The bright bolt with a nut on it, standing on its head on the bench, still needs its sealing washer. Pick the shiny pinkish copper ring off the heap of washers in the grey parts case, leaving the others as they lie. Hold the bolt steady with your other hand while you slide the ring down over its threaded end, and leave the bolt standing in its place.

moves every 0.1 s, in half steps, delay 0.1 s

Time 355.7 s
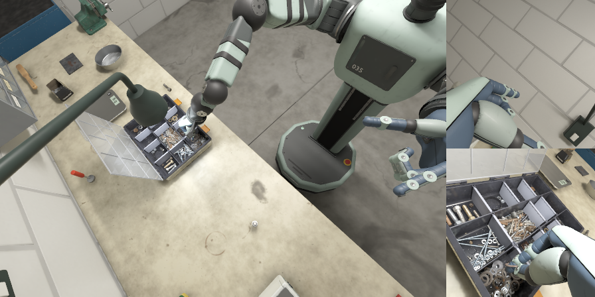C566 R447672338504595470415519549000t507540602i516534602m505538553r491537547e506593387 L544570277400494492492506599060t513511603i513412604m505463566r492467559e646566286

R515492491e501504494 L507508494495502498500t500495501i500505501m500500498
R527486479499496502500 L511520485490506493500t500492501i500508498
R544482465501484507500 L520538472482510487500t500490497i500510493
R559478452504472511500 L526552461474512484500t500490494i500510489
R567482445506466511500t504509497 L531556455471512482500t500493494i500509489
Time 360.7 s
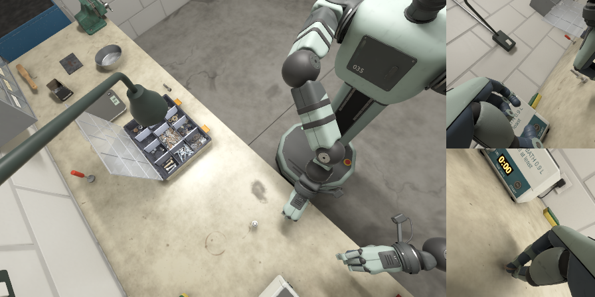C566 R531689268487598484443479421000t504538603i516535603m505538553r491537547e535608351 L557663241439579492578562510019t514483590i514438592m505463562r492467555e667614268

Rt504492500i498512502m500499502r500499502
Rt507487501i496522503m500500505r500498505
Rt507489501i498517501m500500505r500498505
Rt505495501i499508500m500500504r500498505
Rr500499504
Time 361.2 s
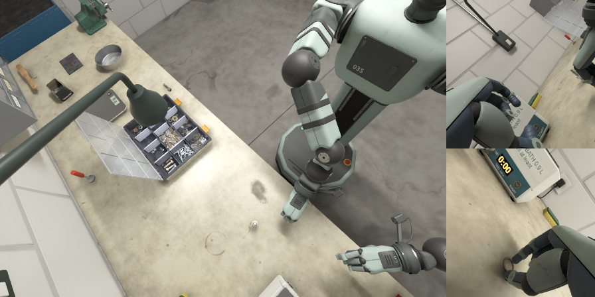C566 R531689268487598483443479421006t511527604i513553605m505537557r491534551e535608351 L557663241439579492578562510019t514483590i514438592m505463562r492467555e667614268

Rt502499501i500498501m500500502
Rt502499501m500500502r500500502
Rt502499501
Rt503499501m500500502
hold
R501498503
R499492502t502498500m500500501
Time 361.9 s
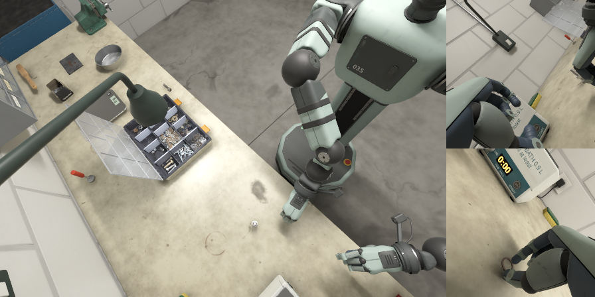C566 R531689268487598484443479421004t513528605i513551606m506537561r492534555e535608351 L557663241439579492578562510019t514483590i514438592m505463562r492467555e667614268

R498480504498500499500t501498500i500501499 L500498504
R493464506495502496500t499496500i499504500 L497498507502500496500
R485454509493502490500t498493500i499508500 L490500513501500494500
R472460514490502482500 L479506521501500487500
R459472519486504474500i500505500 L471512531502500481500
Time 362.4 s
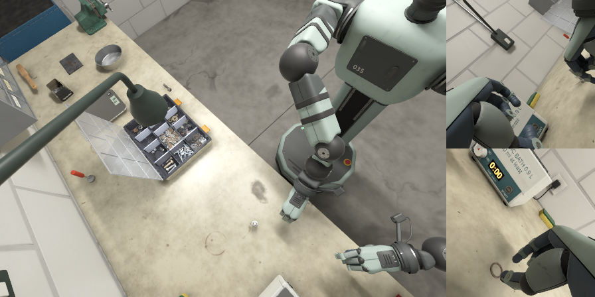C566 R530683268490598481441479422010t514523605i513555606m506537562r492534555e532604353 L557664241440580493579560510019t514483590i514438592m505463562r492467555e666613267

R450484523483506470500 L462514535502500477500e450480488
R447490524481506469500 L457516537501500474500e441476489
R448496522481504469500 L456518539503500473500
R449496521481504469500 L457518542503500473500
R450498523483504470500 L458518540503500473500
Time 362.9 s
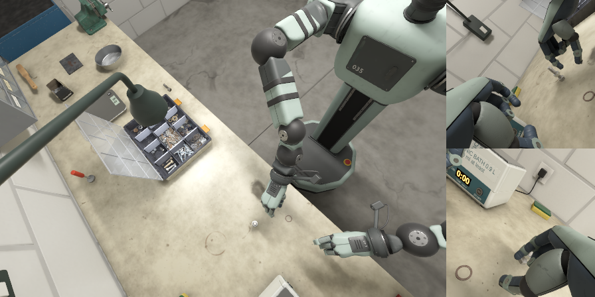C566 R518678272514593466433484427017t513519605i513559606m506537562r491534555e515603367 L547669250459591495590542511019t514483590i514438592m505463562r492467555e653607265

R449498521481504469500 L458518540502500472500
R447502515481504469500 L458520540503500470500
R446504508481506469500 L458524540504500471500
R452508495483506470500 L461530537503500473500
R457512483483504470500 L466536531503500475500
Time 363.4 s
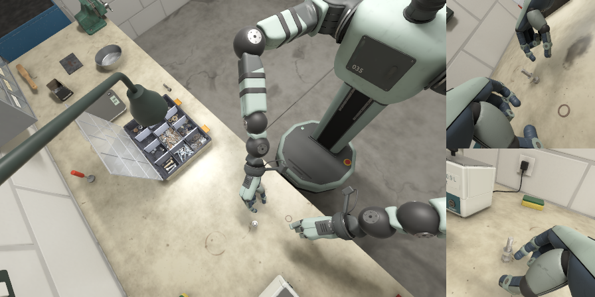C566 R504678276537579451427492432017t513519605i513560606m506537562r491534555e504611380 L536675260483599498598517512019t514483590i514438592m505463562r492467555e631598266

R465512475484504473500 L477540522503500479500
R474514475487504476500 L486540516503502484500
R483510479491504485500 L496530509
R491506487494502493500 L499518506499500497500
R496500494 L500508504
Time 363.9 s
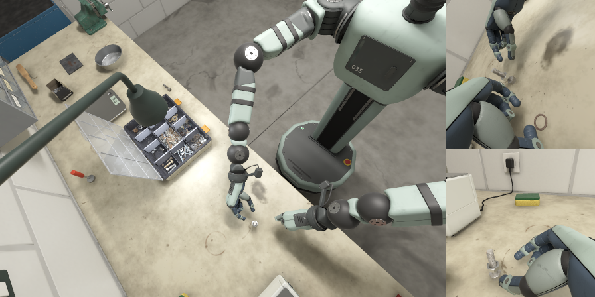C566 R495681270550562440423500436017t513519605i513560606m506537562r492534555e505623379 L531685265500600501599499512019t514483590i514438592m505463562r492467555e616599270

hold
hold
hold
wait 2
R504498502 L504498500
Le502510496
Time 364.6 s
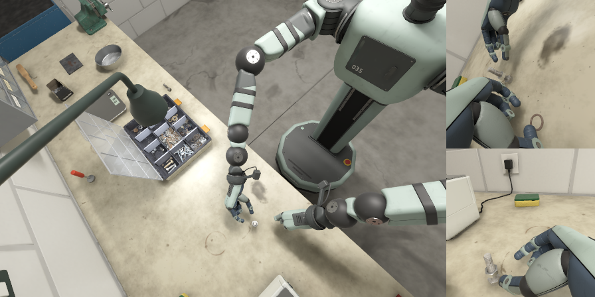C566 R495682268551561439423500436017t513519605i513560606m506537562r491534555e505625378 L530686266501600500599499512019t514483590i514438592m505463562r492467555e615600270

hold
hold
hold
L501500503
L501508503
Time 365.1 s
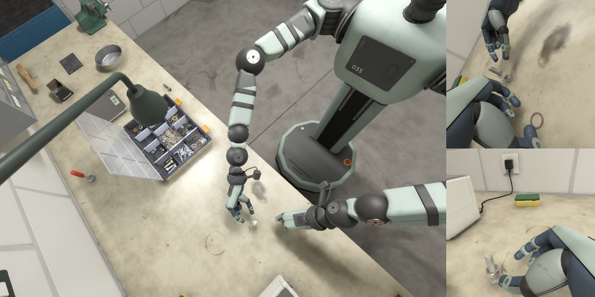C566 R495682268551561439423500436017t513519605i513560606m506537562r491534555e506625378 L531686265501600500599499512019t514483590i514438592m505463562r492467555e616601269

L502518501499500502500
L502520501
L502516501
L501510503
hold
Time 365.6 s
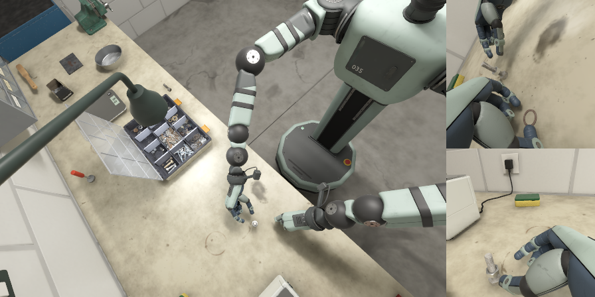C566 R495682268551561439423500436017t513519605i513560606m506537562r491534555e506625378 L531690265500600500599500512019t514483590i514438592m505463562r492467555e615603269

L503502503
hold
L501502503
L501502503
hold
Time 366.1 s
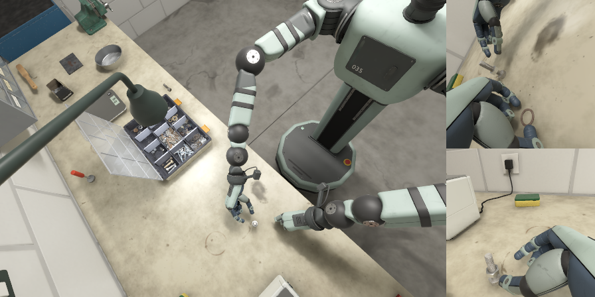C566 R495682268551561439423500436017t513519605i513560606m506537562r491534555e505625378 L531691265500600500599500512019t514483590i514438592m505463562r492467555e615604269

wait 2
L502500501
L500504500
L500508500
hold
L502504501
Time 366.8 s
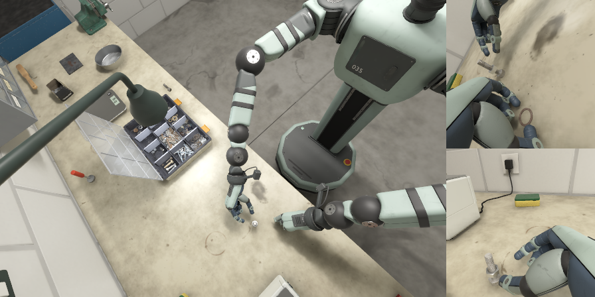C566 R495682268551561439423500436017t513519605i513560606m506537562r492534555e505625378 L531692265500600500599500512019t514483590i514439591m505463562r492467555e614605269

hold
Li499499501
Lt499500500
hold
Lt499501501
hold
Lt500497500i500503501
L504502502t501495500i501504501
hold
Li501505500
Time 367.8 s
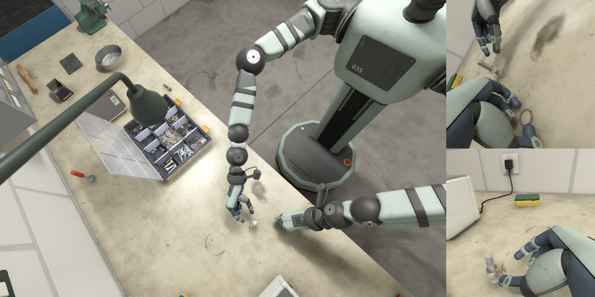C566 R495682268551561439423500436017t513519605i513560606m506537562r491534555e506625378 L530692265499600500599501512014t514480590i514442591m505463562r492467555e614605269

Lt500498500i500504500
Li500504500
Lt500498501i500504501
Lt500497500i500504501
Lt500501500i500500501
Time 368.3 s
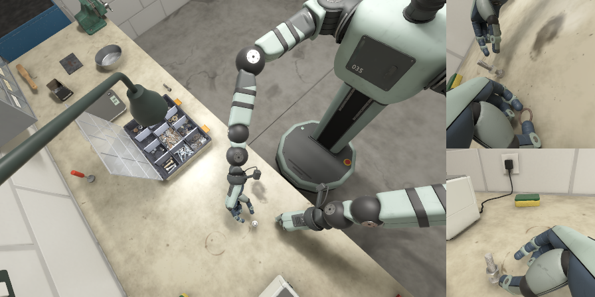C566 R495682268551561439423500436017t513519605i513560606m506537562r492534555e506625378 L530692265499600500599501512009t514477591i515446591m505463562r492467555e614605269

Lt500498499i500502499m500500498r500499499
Lt501497498i501503498m500500497r500500497
Lt501496499i501504499
Lm500500497r500500498
L504500502m500500497r500500498
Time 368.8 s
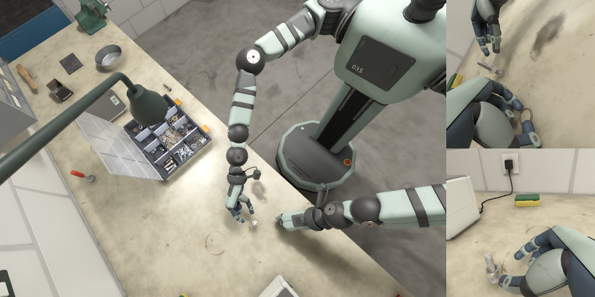C566 R495682268551561439423500436017t513519605i513560606m506537562r491534555e506625378 L530692265499600500599501512009t514477590i515446591m505463560r492466553e614605269

Lr500500498
Lm500500497r500500498
hold
Lt500496498i500504498m500500498r500499498
hold
R504502500 L502498501
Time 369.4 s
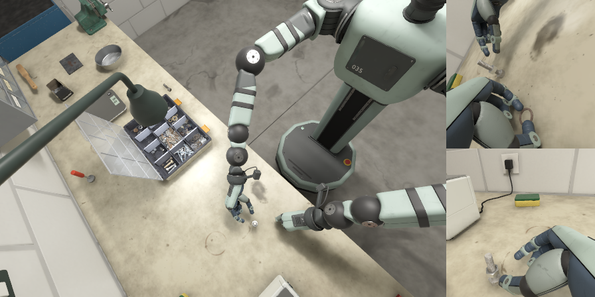C566 R495682268551561439423500436017t513519605i513560606m506537562r491534555e506625378 L531692265500600500599500512009t514477591i515446591m505463555r492466549e614605269

R509508495 L502492501499498497500
R517514488 L502484501
R521520483 L501476503t500498499i501503499m500499500r500499500
R523522484 L499472502m500500501
R519518487 L496470500r500500501
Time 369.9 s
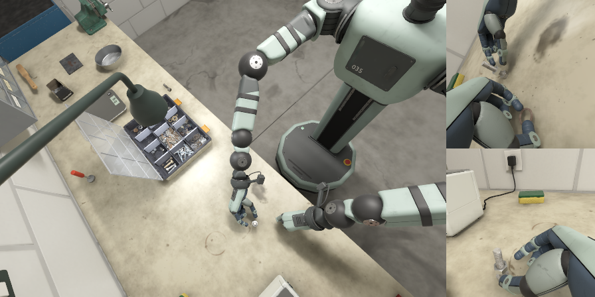C566 R498686265551561440423500436017t513519605i513560606m506537562r492534555e508627375 L531689265501600500599499513009t514476591i515446592m505463555r492465549e614603269

R513514491 L487460499505502504500i500503499m500500502
R507508494 L477442498513504510500r500501502
R505504498t500505500i500495500 L461438493518506513500
R504500502t500507500i500494500 L443454490518506513500
Ri500494500 L428476489518506513500
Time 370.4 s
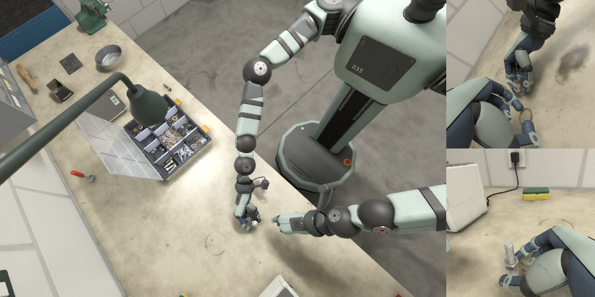C566 R501688263551561439423500436014t513521605i513557606m506537562r491534555e510630371 L524677263494599510599505510009t514476591i515446592m505463557r492466551e615599270

Rt500506500i501494500 L419494490519504511500
Rt500505500i501494500 L425502490517504510500
Rt500505500i501494500 L440504492511504509500
Rt500501500i501493500 L459502494506502507500
Ri501493499 L474502499
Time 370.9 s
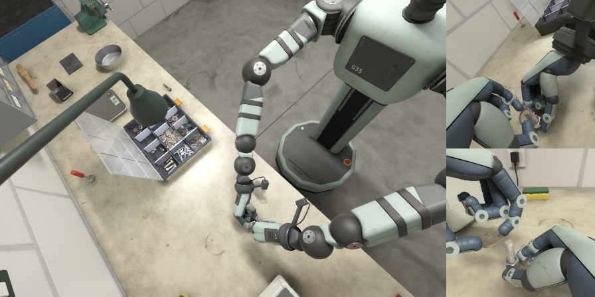C566 R500688263551561439423500436003t513528605i514550606m506537562r491534555e510630371 L505676261486596524599513507009t514476591i515446592m505463557r492466551e601610275

Rt500506498i501495498 L488502501
Rt501512496i501493496m500499498r500500498 L497500501
Ri500495498m500500497
Rt500508498i500495499r500500497
Ri501495498m500500497
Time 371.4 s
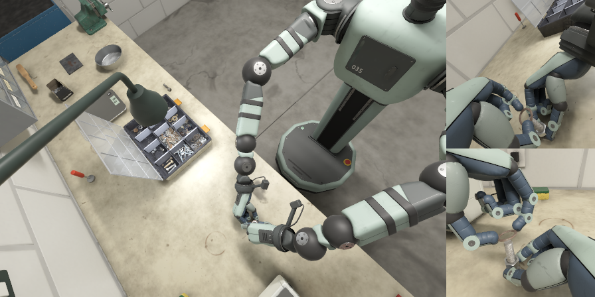C566 R501688263551561439423500436000t513530604i513548606m506537560r492534554e510630372 L502676260485596525599513507009t514476591i515446592m505463557r492466551e597613277

Ri501494498r500500498 L503500503
Rm500500498r500501498 L503504503500498500500
L505506504
L503508503499496502500
L503510503498494504500
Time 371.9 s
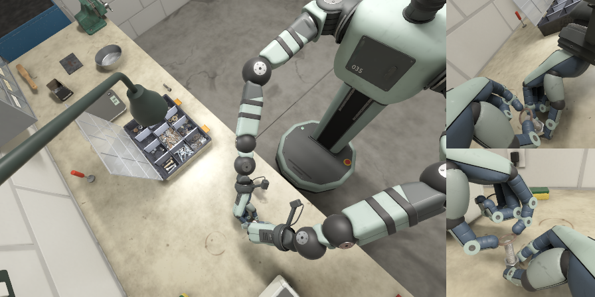C566 R501688263551561439423500436001t513529605i513548606m506537557r491534551e510630372 L502677261485596524599513508009t514476591i515446592m505463557r492466551e597614277

L503512503500492504500
L504512502499490506500
L504514502499488506500
L503514503499490506500
L503512503500492504500
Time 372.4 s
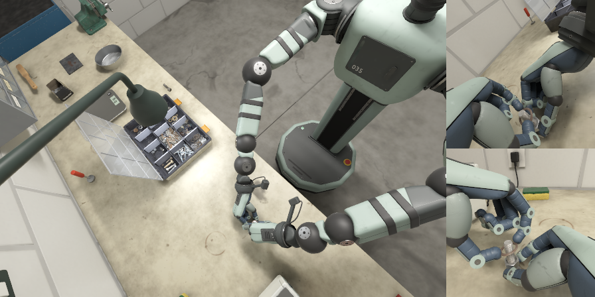C566 R501688263551561439423500436001t513529605i513548606m506537557r491535551e510630372 L502681261478595522597518517009t514476591i515446592m505463557r492466551e600615275

L503510503500494504500
L501506503
L501502503499498502500
hold
hold
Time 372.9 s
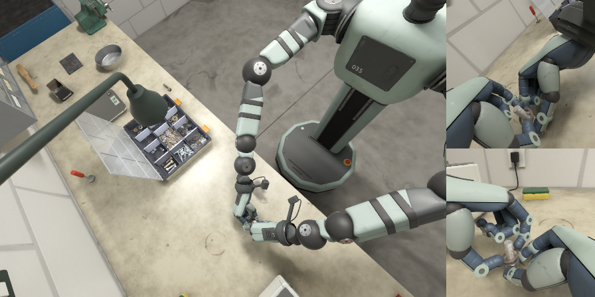C566 R501688263551561439423500436001t513529605i513548606m506537557r491535551e510630372 L502683261475594521596521520009t514476591i515446592m505463557r492466551e601617274

L504498502
hold
Lt499499499i500502499
Lt501500500i500501500
Lt500501500i500499500
hold
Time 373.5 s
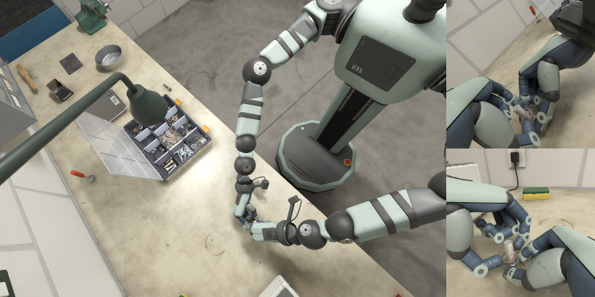C566 R501688263551561439423500436001t513529605i513548606m506537557r491535551e510630372 L502683261475594521596521520009t515477591i515446592m505463557r492466551e602617273

Lt500502500i500498500
Lt499503500i499496500m500500502r500500502
Lt500502500m500500504r500501503
Lm500500504r500501504
Li500499500m500500503
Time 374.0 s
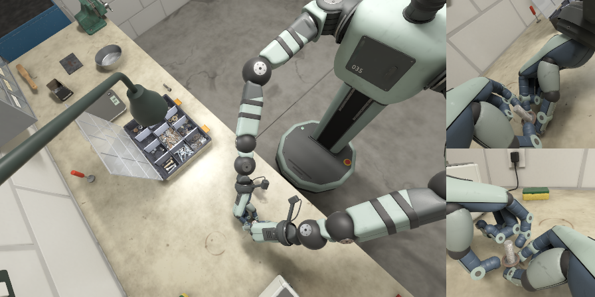C566 R501688263551561439423500436001t513529605i513548606m506537557r491535551e510630372 L502683261475594521596521520014t514480591i514442592m505463560r492466553e602617273

hold
Rt500503499i500497499 L501492503m500500501
Rt499500500i500499500 L501484503
Rt500499500i500501500 L503476503
L504466502
Rt500499500i500501500 L504456502t499503500i499497500
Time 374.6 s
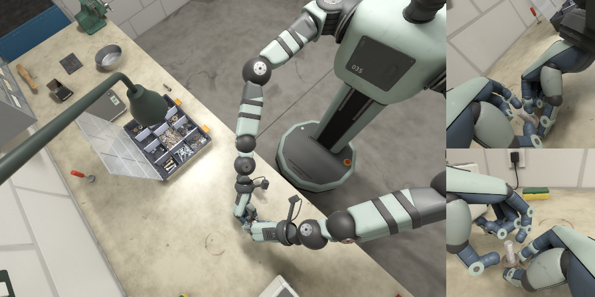C566 R501688263551561439423500436002t513528605i513548606m506537557r491535551e510630372 L502681261475594521596521520014t514480591i514442592m505463562r492467555e602615273

Rt500499500i500502500 L506444501t499507501i499493500e507474499
Rt500495500i499506500 L520442500498498505500t497509501i499491500e527472488
Rt500491499i499511499m500500502r500499502 L540444499493498515500t497507500e560474475
Rt500489499i499511499r500499504 L556454497489500524500t499504499e584490466
R502494505t500494500i500507500m500501503 L566466495487500529500
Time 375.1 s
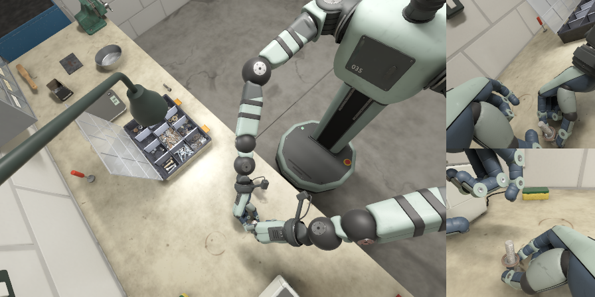C566 R500689263551561439423500436010t513524605i513554605m506537557r492534551e510630371 L506667260470594519594526521027t512488591i513433592m505463562r492467555e610607270

R496490509t500501500i500499500m500500502r500500503 L570478497486498531500t502500500
R488484517t500500501i500501500m500499503 L572482497486498531500t501500500
R480472528t500496500i500504500m500500501 L564484499487498529500
R469456545t500491500i500509500m500500502e470474541 L551488499489500524500
R463442558e465464559 L538492500492500518500
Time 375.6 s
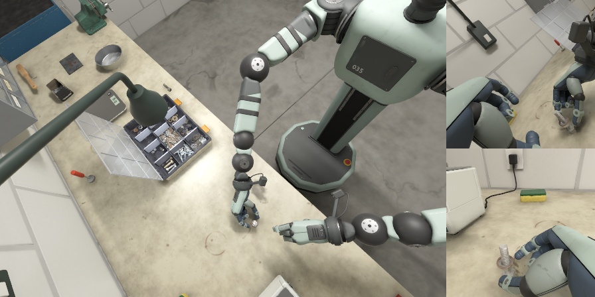C566 R498685266550561439423500436019t513518605i513561605m506537561r492534555e508627375 L523661258446584506583553517029t513489591i513432592m505463562r492467555e636609263

R463430567 L523494502495500511500
R472436562500498500500 L512498503498500505500
R483454543 L505498502
R492474523
hold
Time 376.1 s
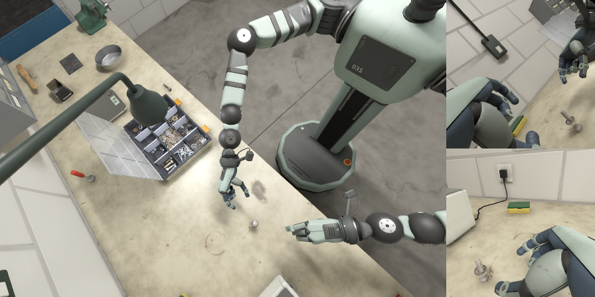C566 R490671280551561440423500436030t513510605i513568605m506537562r492534555e499616390 L528659258438578503578561514029t513489591i513432592m505463562r492467555e643612263

R501496503
hold
hold
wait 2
R500498504 L500498504
hold
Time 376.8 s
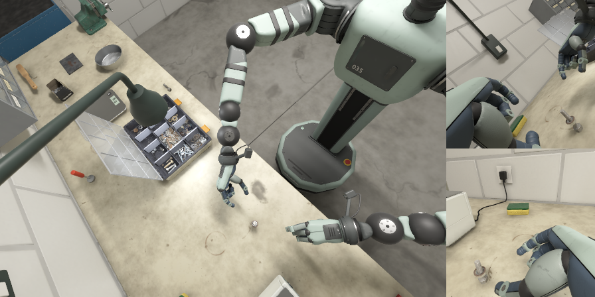C566 R490669281551561440424500435030t513510605i513568605m506537562r492534555e499615391 L529660258438578503578561514029t513489591i513432592m505463562r492467555e643612263

hold
hold
hold
hold
hold
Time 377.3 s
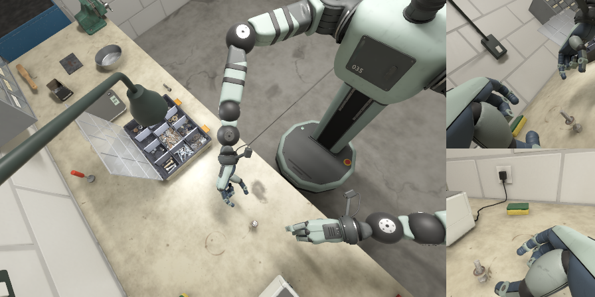C566 R490669281551561440424500436030t513510605i513568605m506537562r492534555e499615392 L528660258438578503578561514029t513489591i513432592m505463562r492467555e643612263

hold
hold
hold
hold
hold
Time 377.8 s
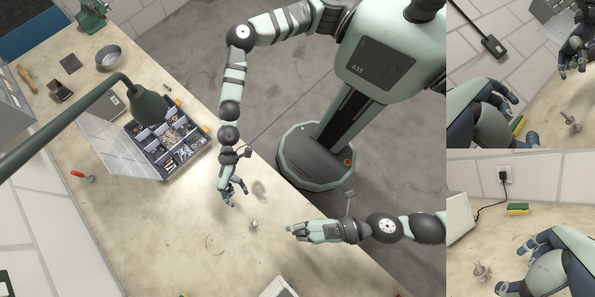C566 R490669281551561440424500436030t513510605i513568605m506537562r492534555e499615392 L528660258438578503578561514029t513489591i513432592m505463562r492467555e643612263

done
